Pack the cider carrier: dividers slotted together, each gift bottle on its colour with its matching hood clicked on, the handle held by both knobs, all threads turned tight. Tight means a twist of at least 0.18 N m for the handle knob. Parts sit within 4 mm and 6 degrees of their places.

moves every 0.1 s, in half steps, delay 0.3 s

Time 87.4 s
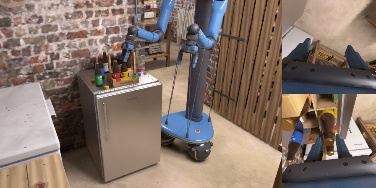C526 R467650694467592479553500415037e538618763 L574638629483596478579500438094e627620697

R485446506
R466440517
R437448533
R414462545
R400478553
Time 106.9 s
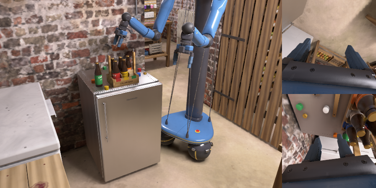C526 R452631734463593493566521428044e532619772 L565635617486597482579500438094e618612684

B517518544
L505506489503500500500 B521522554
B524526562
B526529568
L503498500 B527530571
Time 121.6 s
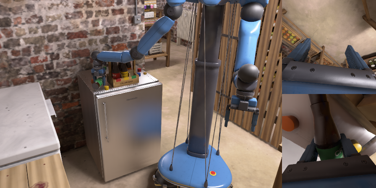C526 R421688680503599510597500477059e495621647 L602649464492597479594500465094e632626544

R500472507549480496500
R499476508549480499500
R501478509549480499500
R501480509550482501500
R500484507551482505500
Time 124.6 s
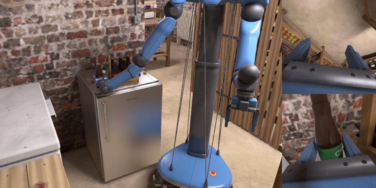C526 R419675685467495594595500533075e500627629 L602649464492597479594500465094e633626544

R501460502
R503442500
R503430500
R500424500500498500500
R498422501496498498469
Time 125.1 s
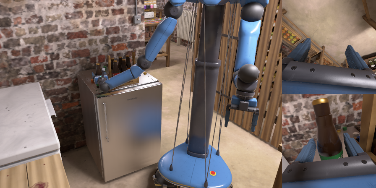C526 R419667685467495594595500533075e509632629 L602649464492597479594500465094e633626544

R500422500484494492500
R500422497475488486500
R502428496467482482500
R504442492458476476500
R502464486453470472500
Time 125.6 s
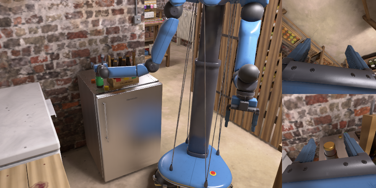C526 R419646684462509592593498538075e521637629 L602650464492597479594500465094e632626544

R503486483452468471500
R503508483458472476500
R502528486470478482500
R501530492482486488500
hold
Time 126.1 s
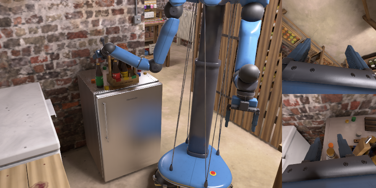C526 R420638681449554567579498562044e523638632 L602649464492597479594500465094e633626544

hold
hold
R501518502
R500536503497500500500
R501538502
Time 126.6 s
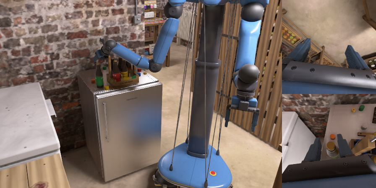C526 R420642680448562559575500567044e523638633 L602649464492597479594500465094e633626544

R500530500
R500520500
R500512500500500500460
R500506500500500500460
R500502500500500500460
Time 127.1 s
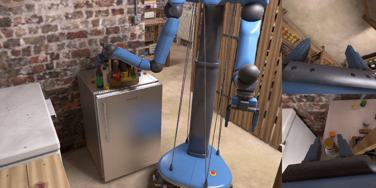C526 R420651680448562558575500567044e526638633 L602649464492597479594500465094e633626544

R500500500500500500466
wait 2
R500496500
R500482500
R503462500
R509436499501502502500
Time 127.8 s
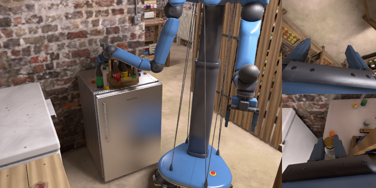C526 R420651680448562558575500567027e526638633 L602649464492597479594500465094e633626544

R515416494502504503500
R529400489501508504500
R542392487500510503500
R551390485501512504500
R557392486502516506500
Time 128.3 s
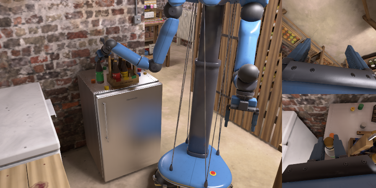C526 R422639679449563559576500566027e523638633 L602649464492597479594500465094e632626544

R563396489502518506500
R573402495504520505500
R583412509508524504500
R592426528514528502500
R600450549516532498500
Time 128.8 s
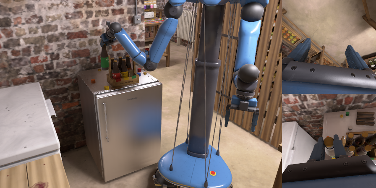C526 R436611675455562565583502555027e515635632 L602649464492597479594500465094e633626544

R603472564515536494500
R603498571511536492500
R599522572506536491500
R581556560494532499500
R558584547485524506500
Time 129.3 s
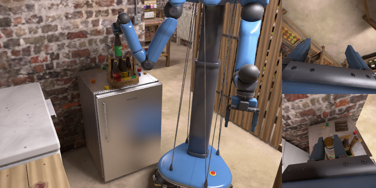C526 R464595686480553582596494527027e515635634 L602649464492597479594500465094e633626544

R537596537486516508500
R521592532489512508500
R511576522494508505500
R505556514497504502500
R502530506
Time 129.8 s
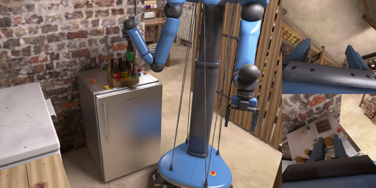C526 R481615701497560580600498506027e534640635 L602649464492597479594500465094e633626544

hold
R502498499
hold
R502498499
R500506497
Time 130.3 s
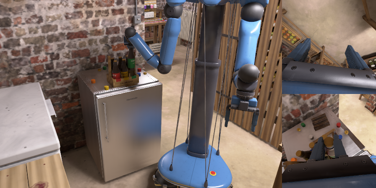C526 R482626703498563578600500503027e539641633 L602649464492597479594500465094e633626544

R502516496
R502520496
R500520497
R502512499
hold
hold
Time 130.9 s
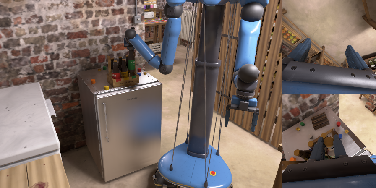C526 R482630703498562578600500503027e542641632 L602649464492597479594500465094e633626544

R500498500
R500502500
R502520499
R503540500
R503550500
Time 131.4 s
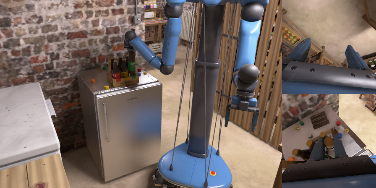C526 R482631703498562578600500503027e543641632 L602649464492597479594500465094e633626544

R502552499
R502544499
R502536499
R500524500
R500514500
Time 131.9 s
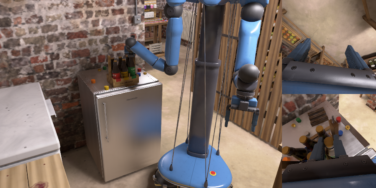C526 R482645703498562578600501503027e550642628 L602649464492597479594500465094e633626544

R502504499
R502500499500500500510
hold
hold
hold
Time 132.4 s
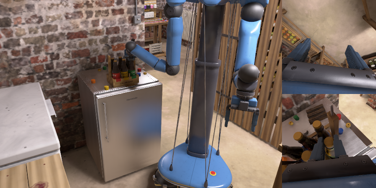C526 R482649703497562578600501503027e552642628 L602649464492597479594500465094e633626544

hold
hold
R500496500
R501482502
R499464498
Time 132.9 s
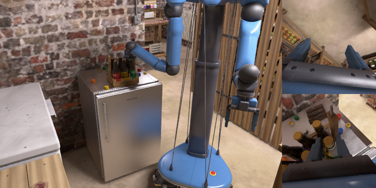C526 R482649703498562578600500503037e552642628 L602650464492597479594500465094e633626544

R490452490499498498500
R478450476497494500513
R455470451492490499500
R435496431489486498500
R425520423489484498500
